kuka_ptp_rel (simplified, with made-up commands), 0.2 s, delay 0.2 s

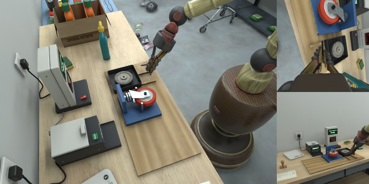R joints 23 -10 34 94 30 38 -125, 616 -157 89, 52 11 -84, 85 -18 50, 5. Torso joints 48. Camera 890 508 754, -19 -61 -77, -94 33 -3

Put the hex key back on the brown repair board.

PTP_REL {A1 0.29, A2 0.07, A3 1.18, A4 0.20, A5 1.68, A6 -1.12, A7 -2.75}
GRIP(0.0)
